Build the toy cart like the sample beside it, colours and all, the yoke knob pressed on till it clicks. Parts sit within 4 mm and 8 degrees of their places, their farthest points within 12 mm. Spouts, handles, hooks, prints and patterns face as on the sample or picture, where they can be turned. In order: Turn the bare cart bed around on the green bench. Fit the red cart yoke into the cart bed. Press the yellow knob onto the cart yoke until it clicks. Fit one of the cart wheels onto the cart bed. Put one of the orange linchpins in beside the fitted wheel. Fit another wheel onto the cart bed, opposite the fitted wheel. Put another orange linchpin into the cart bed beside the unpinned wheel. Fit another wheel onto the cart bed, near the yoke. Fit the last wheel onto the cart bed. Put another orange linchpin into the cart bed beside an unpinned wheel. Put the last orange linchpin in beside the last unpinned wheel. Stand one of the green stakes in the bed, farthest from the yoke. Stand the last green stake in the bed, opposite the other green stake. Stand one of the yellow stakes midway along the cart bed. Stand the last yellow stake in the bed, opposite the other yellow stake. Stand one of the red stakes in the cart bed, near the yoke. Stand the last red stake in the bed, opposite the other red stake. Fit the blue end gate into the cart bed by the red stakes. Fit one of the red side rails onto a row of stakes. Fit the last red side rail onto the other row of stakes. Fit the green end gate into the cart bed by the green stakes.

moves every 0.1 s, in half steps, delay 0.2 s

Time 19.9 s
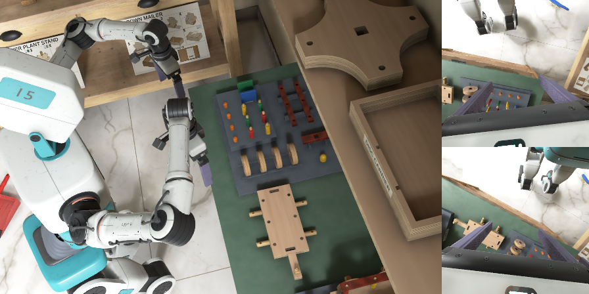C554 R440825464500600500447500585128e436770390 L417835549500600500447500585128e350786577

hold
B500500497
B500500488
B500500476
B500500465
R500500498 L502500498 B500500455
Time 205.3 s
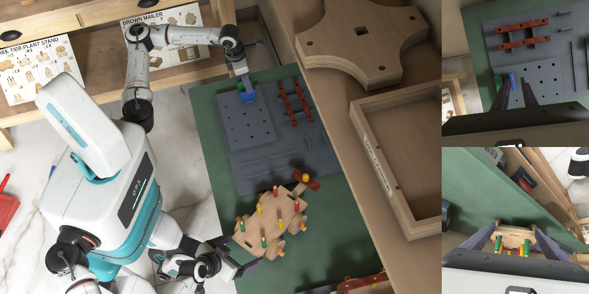C554 R470883424549570552427500568110e405813325 L480867574516599503518500402030e394801581

L502508500500500498500
L500504498
hold
hold
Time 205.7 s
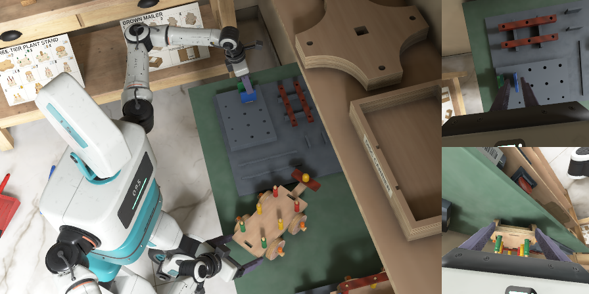C554 R470883424549570552427500568110e405813325 L480871576516599504520500402030e394801581

hold
hold
L500512500
L500524500498500500500
L500532502
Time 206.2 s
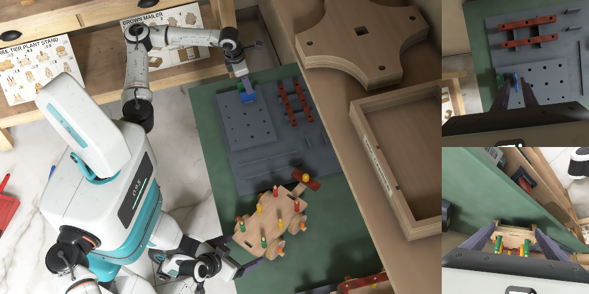C554 R470883424549570552427500568110e405813325 L480871576517599504520500402030e394801581

L500532502
L500526500
L500516500
L500508500
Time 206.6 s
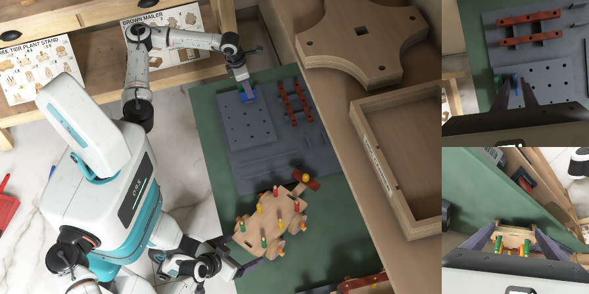C554 R470883424549570552427500568110e405813325 L480878576517599503520499402030e394801581

hold
hold
L500498500500500500470
hold
hold
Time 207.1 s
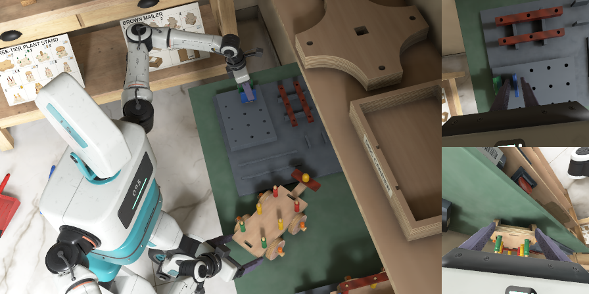C554 R470883424549570552427500568110e405813325 L480879576517599503520499402030e395801581

hold
hold
hold
hold
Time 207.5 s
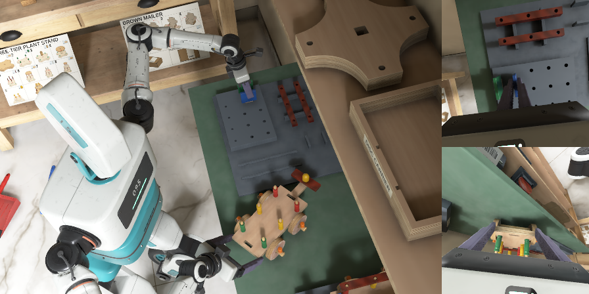C554 R470883424549570552427500568110e405813325 L480879576517599503520499402008e395801581

hold
L500484500
L500466498
L502464490
L505472476500504500500
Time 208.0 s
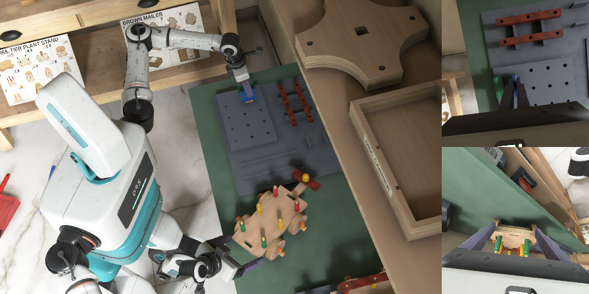C554 R470883424549570552427500568110e405813325 L480877576517599503520499402008e394801581

L512478451500510500500e514510503
L520482425500516500500
L527486407500524500500
L527488397500530500500
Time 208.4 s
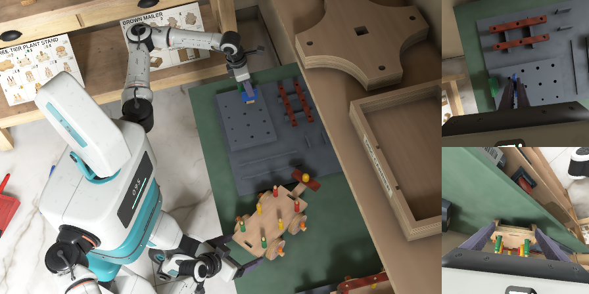C554 R470883424549570552427500568110e405813325 L482870568517598502514499401008e395802581

L529488393498530500500
L527490393498528500500
L527490393498526500500
L527490393500526500500
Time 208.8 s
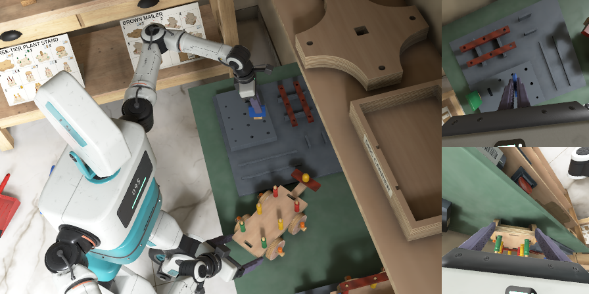C554 R470883424549570552427500568110e405813325 L488868545517598498493499400008e407803580

L529492393500524500500
L529492393498524500500
L529490395498524500500
L529488395500524500500
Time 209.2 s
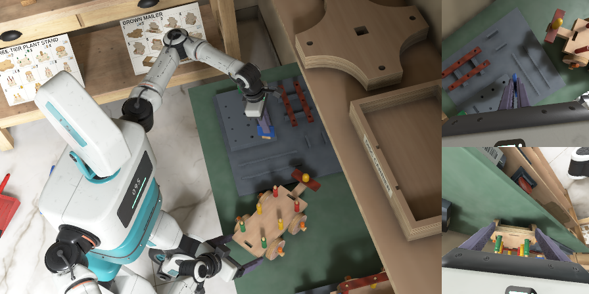C554 R470883424549570552427500568110e405813325 L494866521516599495473500404008e426807576

L527490393500526500500
L527490393498526500500
L527490395498526498500e573500431
L527492395500528498500
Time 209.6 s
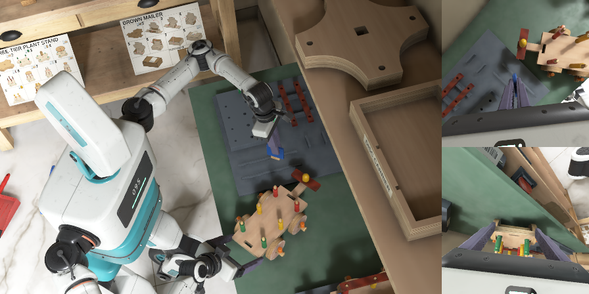C554 R470883424549570552427500568110e405813325 L501863497514599492455499411008e446811564

L527494397500530498500
L525498403498528500500
L520506425498520500500
L515510449
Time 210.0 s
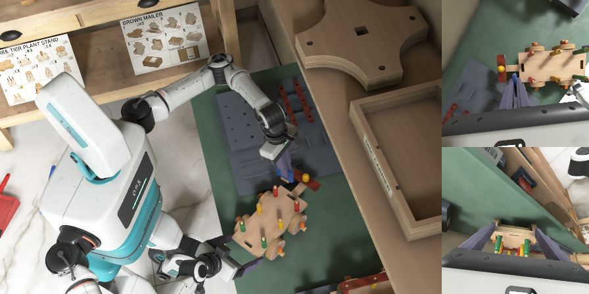C554 R470883424549570552427500568110e405813325 L507862474512599489437499423008e461811548

L507516474500502498500
L500518492
L500514500
L502508502498500500500
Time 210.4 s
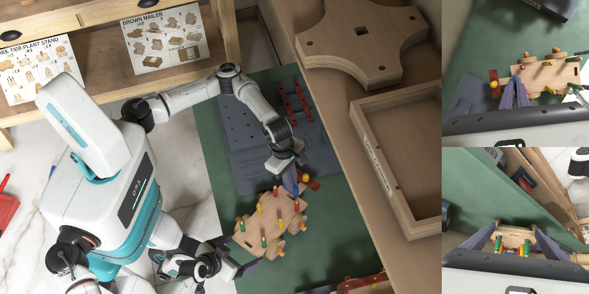C554 R470883424549570552427500568110e405813325 L509865464512599488432500427008e467812537

L500504500
hold
L500500500
hold
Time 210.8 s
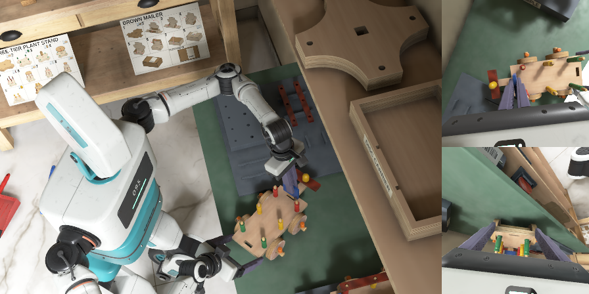C554 R470883424549570552427500568110e405813325 L509866464512598487431499427008e467813538

hold
L500502500502500500500
L500506500
L500508498502500500500
L500510498
L500510500
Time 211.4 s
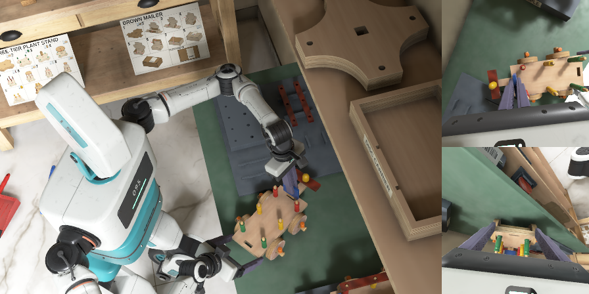C554 R470883424549570552427500568110e405813325 L510867464512599488431500427008e467814538

L500510500
L500512500
L500514500
L500514500
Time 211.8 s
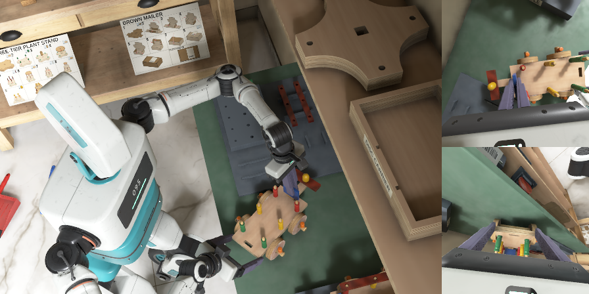C554 R470883424549570552427500568110e405813325 L510869464512599489431500427008e467814537

L500516500
L500518500
L500520500
hold
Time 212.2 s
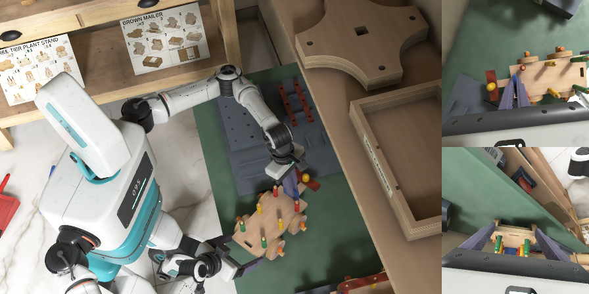C554 R470883424549570552427500568110e405813325 L510870464512599489431500427008e467815537

L500514500
hold
hold
L500508500502500502511
L500502500
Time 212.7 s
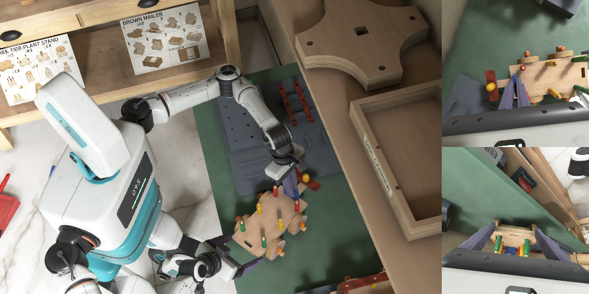C554 R470882424549570552427500568110e405813325 L510871464512599489431500427008e467815537

L500500502
L500498502500500500500
L500482500
L500466500500500500519
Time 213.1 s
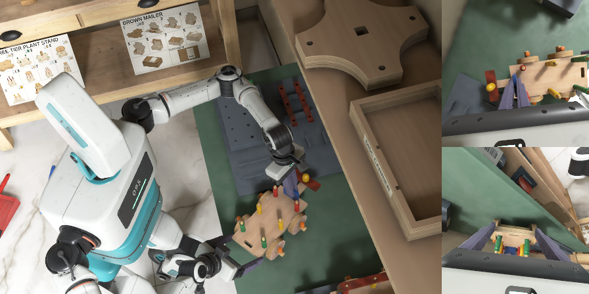C554 R470883424549569553427500568110e404814325 L510871464512599489431500427013e467815537

L500460508500502500500
L501462522502504500500
L504474550502510502500
L504492580504514502500
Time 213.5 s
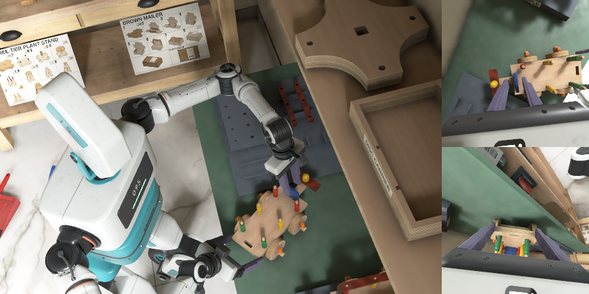C554 R470883424549569553427500568110e405813325 L509864465512599489431500428038e467813537

L503506598504518502500
L503512606506522504500
L503516606506520504500
L505518606504518502500
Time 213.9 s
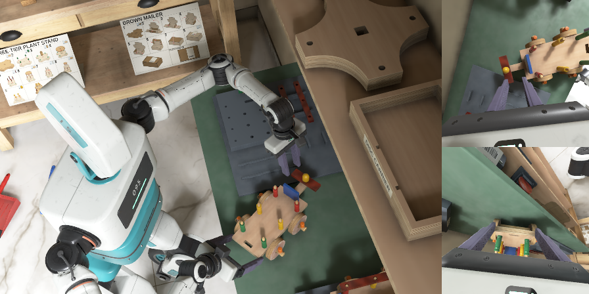C554 R470883424549569553427500568110e404813325 L510863484509599490423501437038e461812547

L505520608504518502500
L505520606506518502500
L505520606506516502500
L505520606506516502500
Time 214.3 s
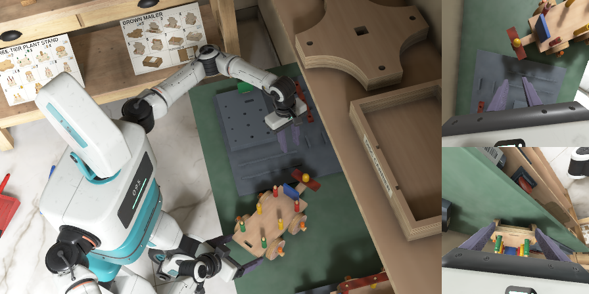C554 R470883424549569553427500568110e405813325 L511867508505600492414501449038e451812559

L505520606504518502500
L505520606504518502500e469488525
L503520606506518502500e473488519
L505520606506520502500e479496513
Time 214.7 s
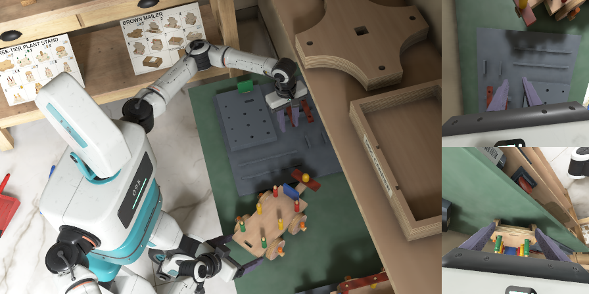C554 R470883424549569553427500568110e405813325 L512871532503600495408500461038e443812566

L505524604506522502500e488504507
L505526600506520502500
L504526582506514500500
L503524558504508500500
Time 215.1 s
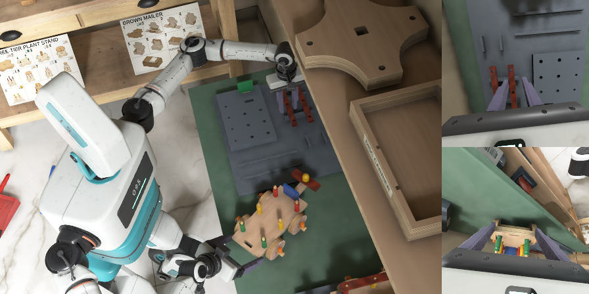C554 R470883424549569553427500568110e404813325 L513876555500600498403500475038e439811569

L501522530
L502518508
L502514500
L500508500
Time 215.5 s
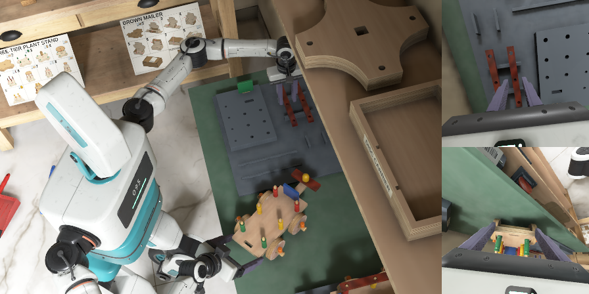C554 R470883424549569553427500568110e405813325 L513881566499600500402499480038e439812569

L500504500
hold
hold
hold
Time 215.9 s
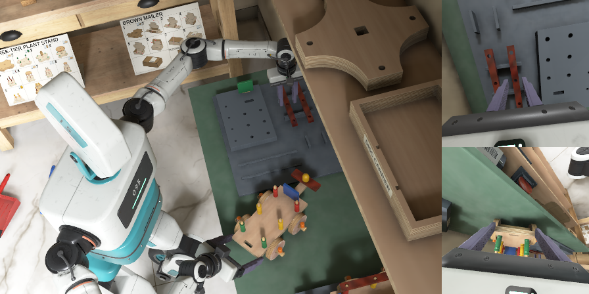C554 R470883424549569553427500568110e405813325 L513883566500600500402500480038e439812569

hold
L498516500
L498530500500500498500
L498530500
L500522500
hold
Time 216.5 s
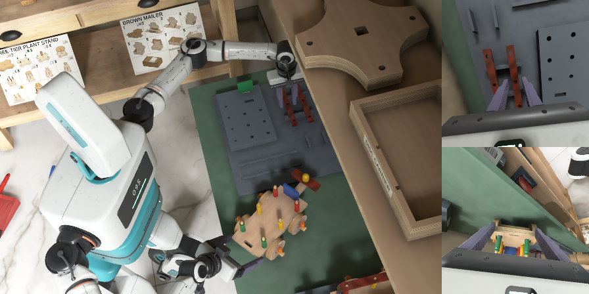C554 R470883424549569553427500568110e405813325 L513886566500600500402500480038e438813569

L500502500
L500500500500500500471
hold
hold
hold
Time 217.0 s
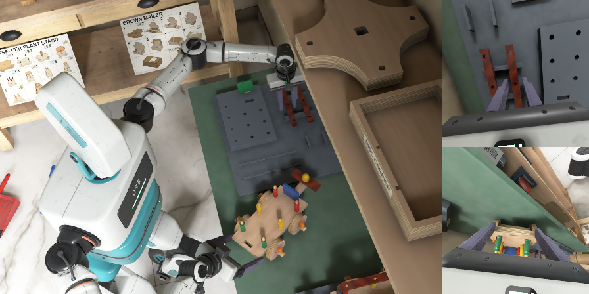C554 R470883424549569553427500568110e405813325 L513889566500600500402501480038e438813569

hold
hold
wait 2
L500484500
L500464498500504500500
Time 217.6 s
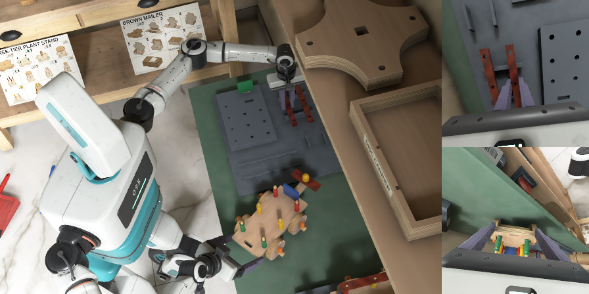C554 R470883424549569553427500568110e405813325 L513889566500600500402500480019e438813569

L498440490500510500500
L497424478500516500500
L494420456500520500500
L491428435500522502500
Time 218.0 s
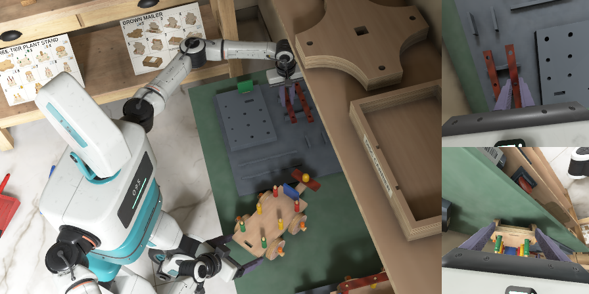C554 R470883424549569552427500568110e405813325 L513882565501600500401501484019e438812570

L490446417500524502500
L489462407500524502500
L487476401498522500500
L487486399498520500500
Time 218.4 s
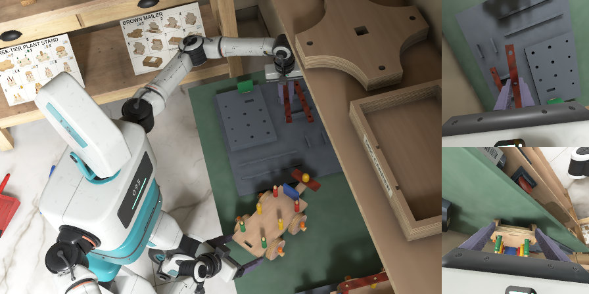C554 R470883424549569552427500568110e405813325 L511866552501600501400501501019e439810569

L487492397498520502500e531496479
L489494397498518502500
L489494397498518500500
L487496397500518500500
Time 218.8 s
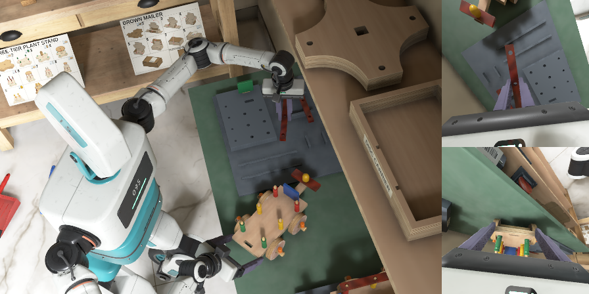C554 R470883424549569552427500568110e405813325 L509862529500600500402500517019e444809565

L487496399500518500500
L487494399498518500500
L487494397498518500500
L489496397500518500500
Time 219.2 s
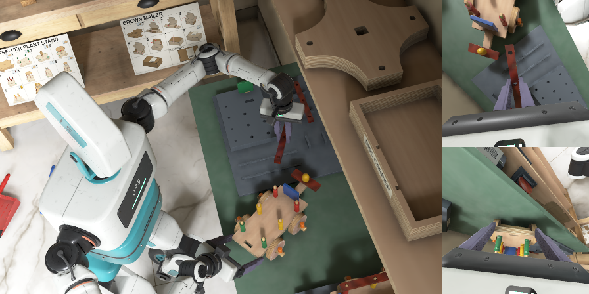C554 R470883424549569553427500568110e405813325 L506861506501600501405501531019e453810557

L489496397500518500500
L487496399498518500500e539492438
L487496399498518500500
L489494397498518500500
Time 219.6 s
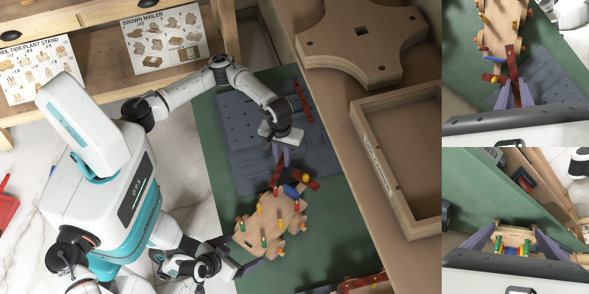C554 R470883424549569552427500568110e405813325 L503860483501600500410500544019e463811544

L489496397500520500500
L489498399500522500500
L489500403498522500500
L488502411498520498500
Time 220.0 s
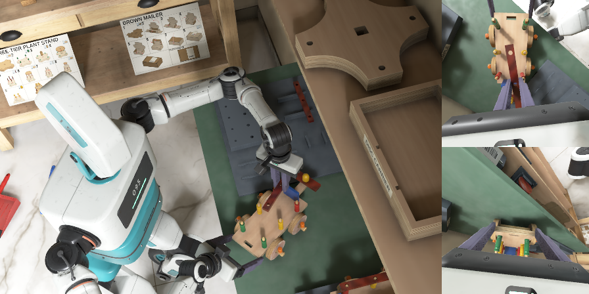C554 R470883424549569552427500568110e405813325 L500859460500600500418500557019e471809527

L491508431498512498500
L494514454498506500500
L497518478
L500518494
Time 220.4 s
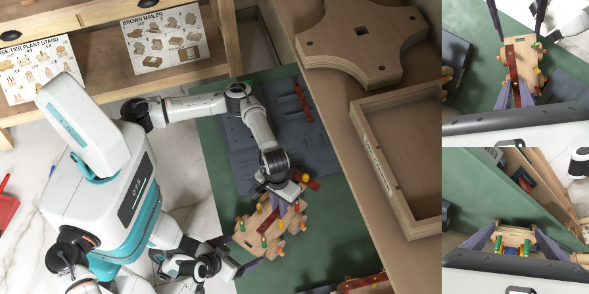C554 R470883424549569552427500568110e405813325 L498860441501600500426501568019e475809511

L500512500
L500508502
hold
L500502500
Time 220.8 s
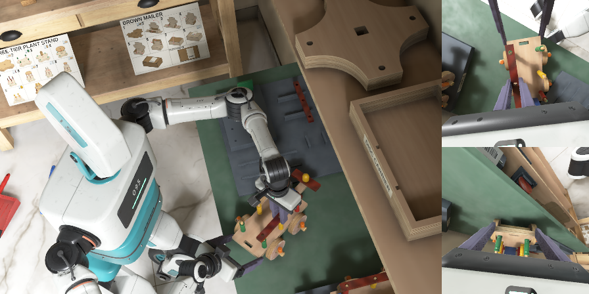C554 R470883424549569552427500568110e405813325 L498863438500600499427501569019e475810509

hold
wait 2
L500502500
L502506500502500500500
L502510502
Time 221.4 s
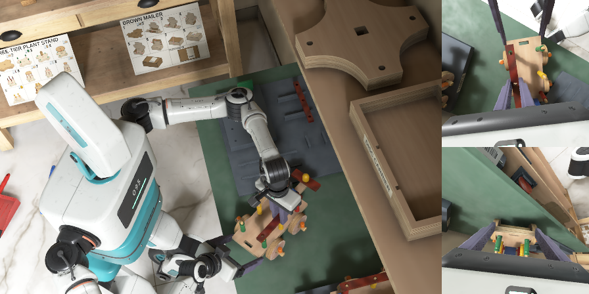C554 R470883424549569552427500568110e405813325 L498864438500600499427501568019e475811509

L500512502
L500512500
L500510500
L500512500
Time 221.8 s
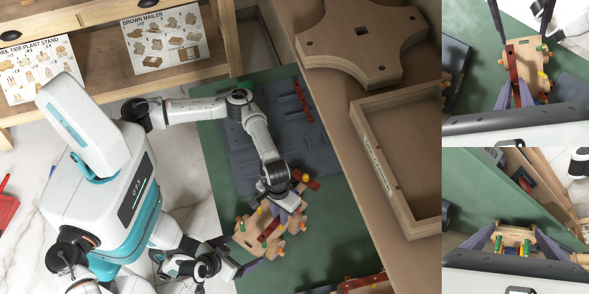C554 R470883424549569552427500568110e405813325 L498866438500600500427500568019e475811509

L500514500
L500514500
L500514500
L500512500
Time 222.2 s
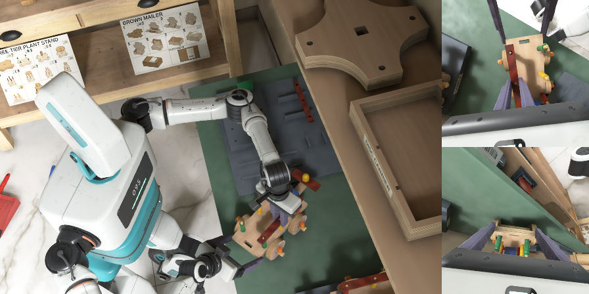C554 R470883424549570552427500568110e405813325 L498868438500600500427500568020e475812509

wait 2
L500504500500500500511
L500500500
L500498500
L500496500
L500482500
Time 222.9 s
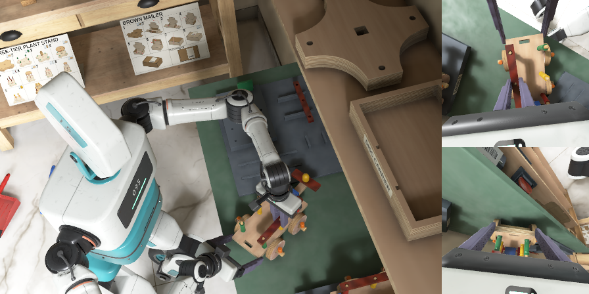C554 R470883424549570552427500568110e405813325 L498869438500600500427500568019e475813509

L500466504500498500508
L503464518500496500500
L510470541500494500500
L517480569500486500500
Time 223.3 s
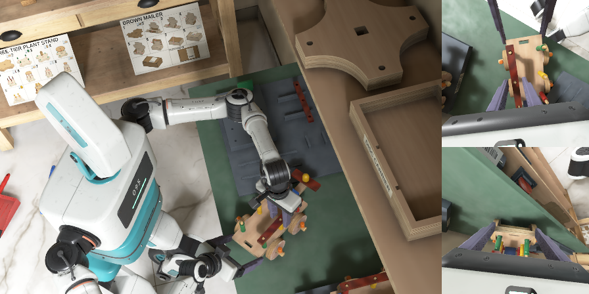C554 R470883424549570552427500568110e405813325 L498865439500600500427500568038e475811509

L521490593500478500500
L523500605500474500500
L525506605500476500500
L525508605502478500500
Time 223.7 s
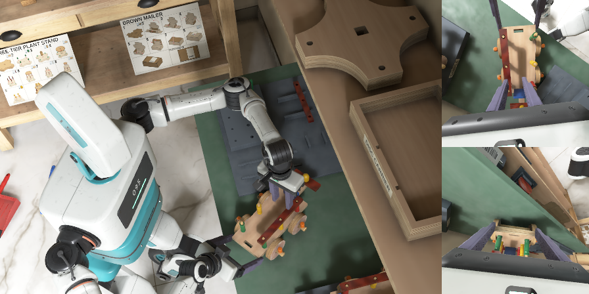C554 R470883424549570552427500568110e405813325 L502860453501600500420501560038e473809521

L525510607502480502500
L525512607500480502500
L525510605500480500500
L525510605502480500500
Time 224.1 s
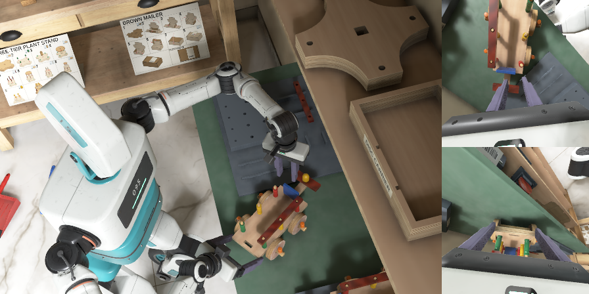C554 R470883424549570552427500568110e405813325 L507862477500600500411500545038e467811539

L525510605502480500500
L525510605500480500500
L525510605500480500500
L523512605502480500500
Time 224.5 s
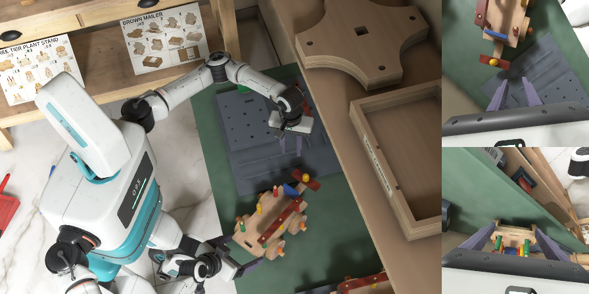C554 R470883424549570552427500568110e405813325 L512864501500600500405500530038e459811551

L523512605502480498500
L525510605502480498500
L525510605500480500500
L525512605500480500500
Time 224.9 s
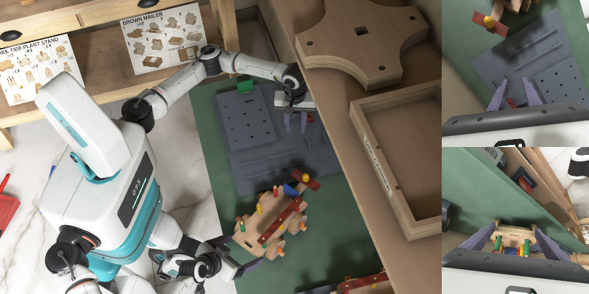C554 R470883424549570552427500568110e405813325 L518867525500600500401500515038e452811559

L525514605502478498500
L525520605502474498500
L523528599502474500500
L520540585502478500500
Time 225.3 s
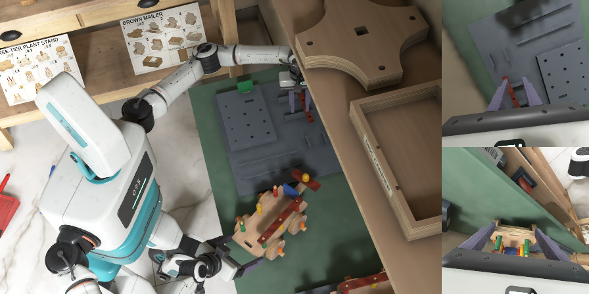C554 R470883424549570552427500568110e405813325 L523869548500600500400500499038e450811561

L517548567502484498500
L510542537502492498500
L506532510
L504520500
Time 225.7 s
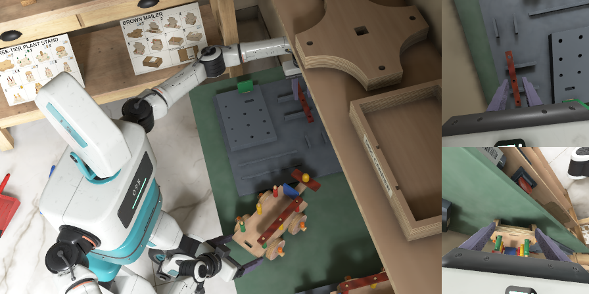C554 R470883424549570552427500568110e405813325 L527878568500600500402500482038e453813557

L502510500
L500504500500498500500
hold
hold
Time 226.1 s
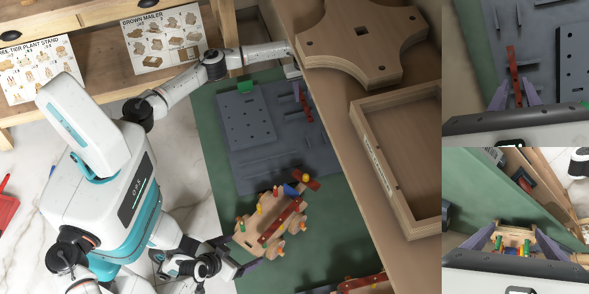C554 R470883424549570552427500568110e405813325 L528883569500600500402500481038e454815556

hold
L500500500
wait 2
L500516500
L500532500
L500532500
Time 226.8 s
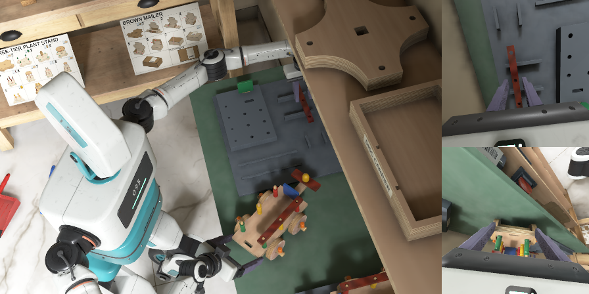C554 R470883424549570552427500568110e405813325 L528883569500600500402500480038e454815556

L498522500
L500510500
L500504500
hold
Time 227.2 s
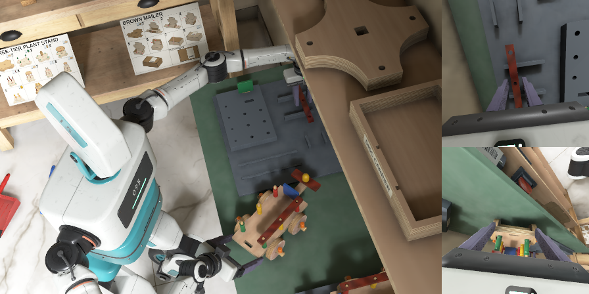C554 R470883424549570552427500568110e405813325 L528889569500600500402500480038e454817556

L500500500500500500471
hold
hold
hold
hold
